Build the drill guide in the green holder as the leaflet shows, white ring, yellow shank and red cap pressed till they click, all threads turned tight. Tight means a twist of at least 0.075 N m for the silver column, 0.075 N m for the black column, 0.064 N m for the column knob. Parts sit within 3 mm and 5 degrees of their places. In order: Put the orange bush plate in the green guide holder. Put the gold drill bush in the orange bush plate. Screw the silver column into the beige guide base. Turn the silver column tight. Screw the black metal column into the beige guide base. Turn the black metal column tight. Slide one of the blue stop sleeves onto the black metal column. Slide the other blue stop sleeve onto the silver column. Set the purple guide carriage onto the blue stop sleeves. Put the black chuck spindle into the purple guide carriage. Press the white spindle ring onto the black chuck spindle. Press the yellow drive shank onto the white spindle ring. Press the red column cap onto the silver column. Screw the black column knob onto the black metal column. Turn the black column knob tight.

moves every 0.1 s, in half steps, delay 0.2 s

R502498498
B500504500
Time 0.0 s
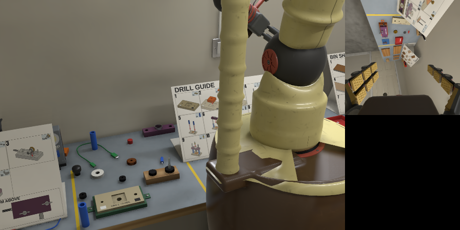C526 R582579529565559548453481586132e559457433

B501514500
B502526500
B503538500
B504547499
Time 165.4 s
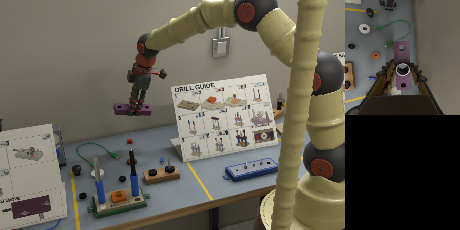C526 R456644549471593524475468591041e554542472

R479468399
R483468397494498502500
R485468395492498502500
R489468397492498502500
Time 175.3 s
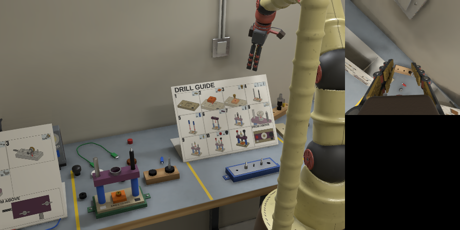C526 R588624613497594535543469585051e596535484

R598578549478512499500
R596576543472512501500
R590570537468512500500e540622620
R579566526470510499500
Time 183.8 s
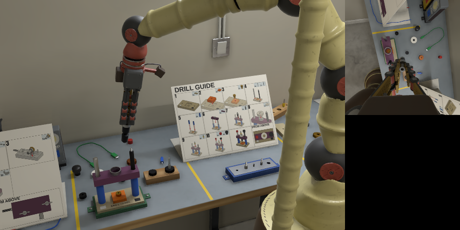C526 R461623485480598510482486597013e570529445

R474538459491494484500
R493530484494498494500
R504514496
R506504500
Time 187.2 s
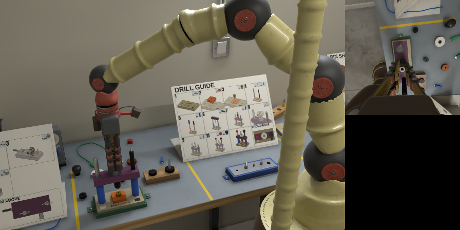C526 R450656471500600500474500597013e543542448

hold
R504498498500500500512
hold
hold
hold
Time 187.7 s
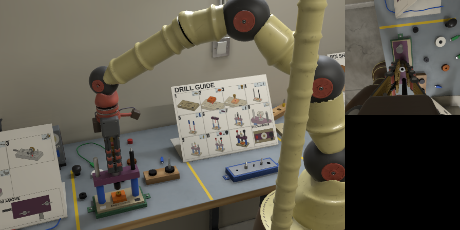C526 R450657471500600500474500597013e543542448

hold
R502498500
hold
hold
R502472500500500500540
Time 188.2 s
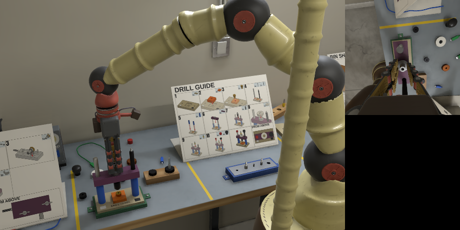C526 R450657471500600500474500597025e543542448

R502444502500500500540
R493416514500504502540
R485410529500508500540
R467420552500514500539
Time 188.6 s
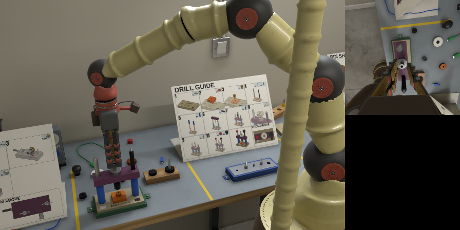C526 R449650471500600500475500597025e544541448

R454448570500518498500
R450496578500520498500
R454538576500520500500
R461570566502520500500
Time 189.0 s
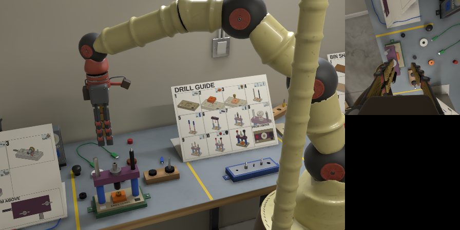C526 R441636483500600499485501599054e541542452

R465580558502518502500
R467588554502516502500
R467588556502516502500
R467590556502514502500
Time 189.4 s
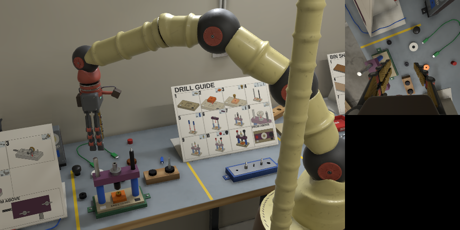C526 R432651497501600499499501600066e529553461

R469590553502514502500
R480588535502510502500
R491582518502506502500
R500560506
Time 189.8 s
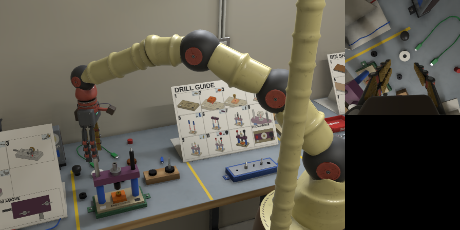C526 R425670509501600499509501600066e519567469

R504536500
R504514498
hold
hold
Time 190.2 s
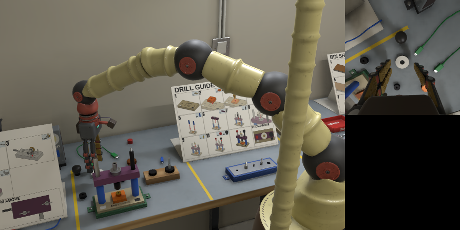C526 R424681510500600500511500599066e515574471

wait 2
R502502498
R502510498
R502524498
R502532498
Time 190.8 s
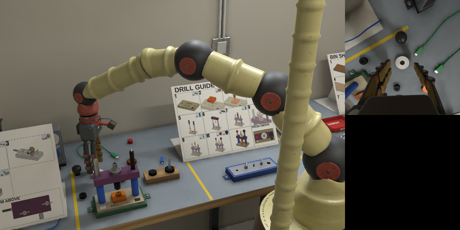C526 R424683510500600500511500599066e515574471

R502528498
R502516498
R502504498
hold
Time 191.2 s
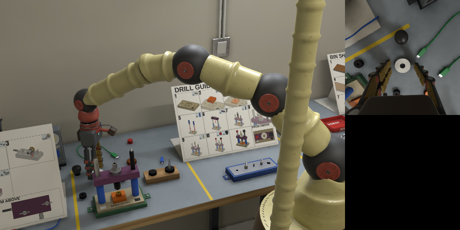C526 R424689510500600500511500599066e513578472

hold
R504496500500500500469
hold
hold
hold
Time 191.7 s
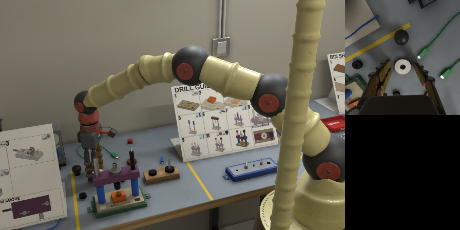C526 R424690510500600500511500599066e513578472

R502494498
hold
hold
hold
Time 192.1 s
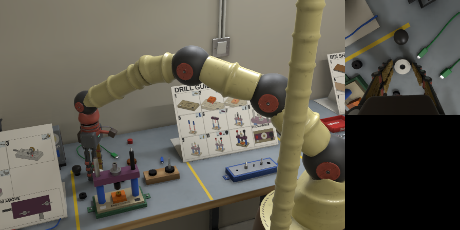C526 R424690510500600500511500599052e513578472

hold
hold
hold
hold
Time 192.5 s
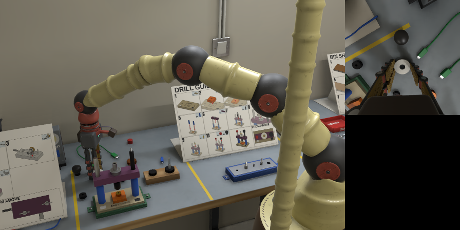C526 R424690510500600500511500599044e513578472

hold
hold
R504488500
R504478500
R502454498
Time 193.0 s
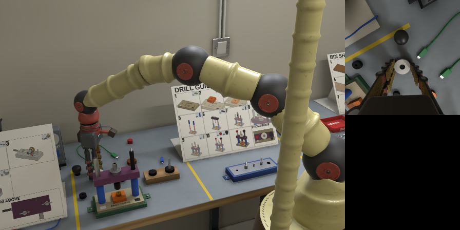C526 R424690510500600500511500599043e513578472

R502432496
R506410494500498500500
R513400487500496500500
R524400469500492500500
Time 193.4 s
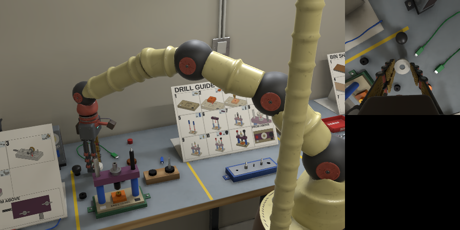C526 R424680510500600500511500599043e515574471

R534408452500488498500
R543416442500486498500
R543418440500484498500
R545418440498484498500
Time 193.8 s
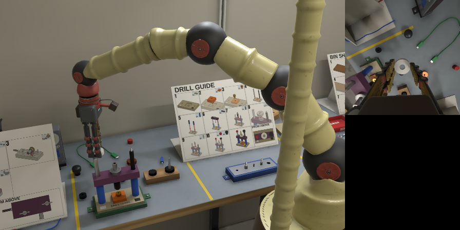C526 R429660503500600501504499600043e523562466

R545418440498484498500
R545420438498482498500
R547430434500482498500
R552466428500482498500
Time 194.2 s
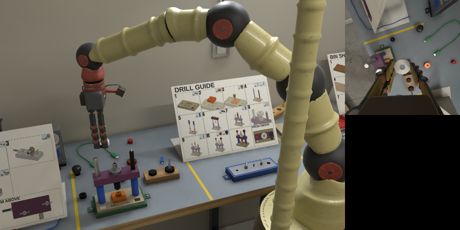C526 R437645492500600501494499600043e534548458

R554508427498480498500
R545540438498482498500
R532550458498488500500
R519544477498494500500
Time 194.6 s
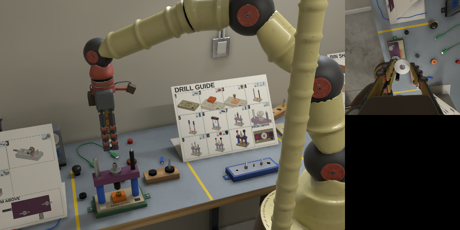C526 R449640475500600501478499598043e545539450

R508528492
R504512498
hold
hold
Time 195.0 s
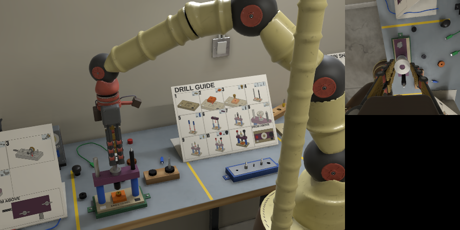C526 R451648471501600500474500597043e546539448

hold
R496508496
R490518494
R492516496
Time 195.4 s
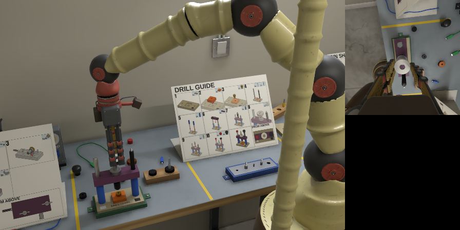C526 R451649471500600500474500597043e546539448

hold
R504498498
hold
R504500498
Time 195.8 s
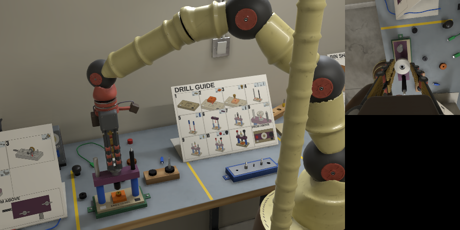C526 R449652471501600500474500597043e544541448

hold
hold
R502498498
hold
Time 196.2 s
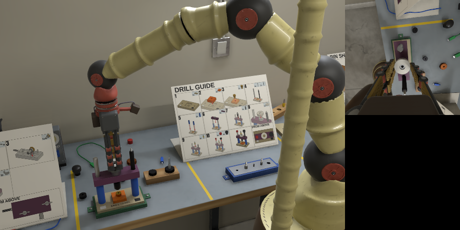C526 R450652471500600500474500597043e544541448

hold
hold
R504508500
R504518500
R502516500
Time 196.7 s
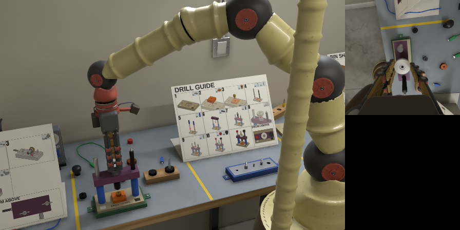C526 R450653471500600500474500597043e544541448

R502506500
R502502498
R504502498
R504510498
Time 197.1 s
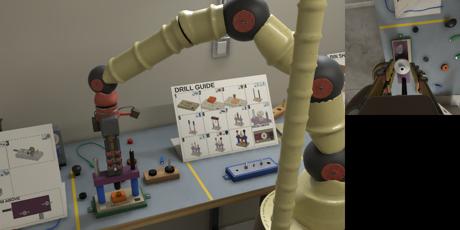C526 R450656471501600500474500597043e542542448

R504520498
R504526498
R502518498
R502518498
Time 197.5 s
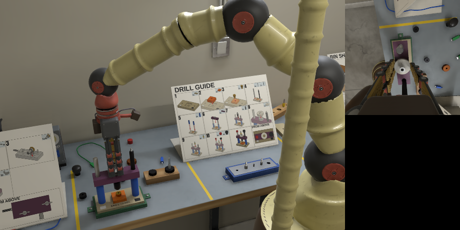C526 R450658471500600500474500597044e542543449

hold
R502510498500500500500
R504502498
R504500498
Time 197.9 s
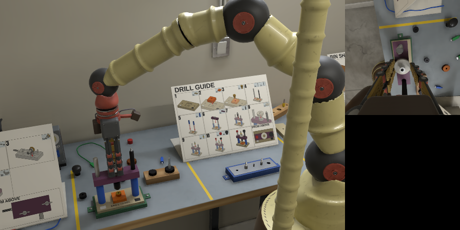C526 R450658471500600500474500597043e541543449

hold
hold
R504496498
R502492498
R502490498
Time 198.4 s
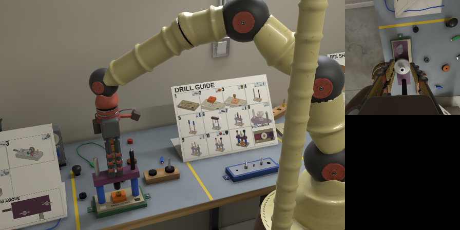C526 R450658471500600500474500597043e542543448

hold
hold
R504490498500500500512
hold
